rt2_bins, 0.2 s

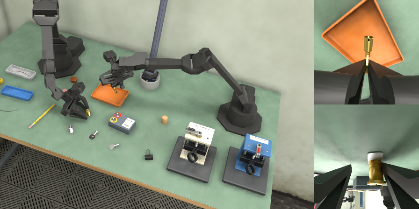R 327 -178 17, -10 74 -67, -99 -15 -2, 41. L 177 -120 83, -24 -32 -92, 77 -64 2, 1. Camera 1203 338 1106, -69 -16 -71, -32 94 9

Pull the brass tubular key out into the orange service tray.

0 127 128 128 128 128 129 79 128 128 128 128 128 128 255
